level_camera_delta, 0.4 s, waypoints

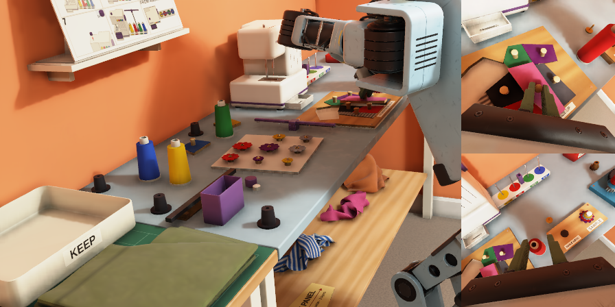R 496 373 1956, -38 76 52, 82 0 58, 36. L 381 499 1773, -18 75 63, 96 0 27, 14. Base. Camera 551, -3 35 94, 100 10 0

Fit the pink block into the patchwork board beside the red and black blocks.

R500500500 L502506505500500500486 B500500500
